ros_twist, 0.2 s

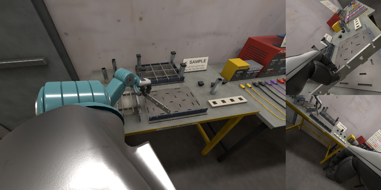R 462 -317 225, 0 0 -100, 50 87 1, 13, tips 15 33 124, 21 61 125, 5 60 125. L 344 521 115, 13 4 -99, -94 -31 -13, 0, tips 15 -40 124, 22 -54 125, 4 -56 125. Base. Head 62 44. Camera 80 73 607, 34 63 -70, 88 -48 0

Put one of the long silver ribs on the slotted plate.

right_twist: {linear: {x: 0.000, y: 0.000, z: 0.000}, angular: {x: 0.00, y: 0.00, z: 0.00}}
right_gripper: {position: 0.013}
right_thumb: {thumb_x: 0.000, thumb_y: 0.000, thumb_z: 0.000}
right_index: {index_x: 0.000, index_y: 0.000, index_z: 0.000}
right_middle: {middle_x: 0.000, middle_y: 0.000, middle_z: 0.000}
left_twist: {linear: {x: 0.110, y: -0.105, z: -0.001}, angular: {x: 0.00, y: 0.00, z: 0.72}}
left_gripper: {position: 0.000}
left_thumb: {thumb_x: 0.005, thumb_y: 0.001, thumb_z: 0.002}
left_index: {index_x: 0.000, index_y: 0.000, index_z: 0.000}
left_middle: {middle_x: 0.003, middle_y: 0.007, middle_z: -0.004}
cmd_vel: {linear: {x: 0.000, y: 0.000}, angular: {z: 0.00}}
head: {pan: 0.00, tilt: 0.00}
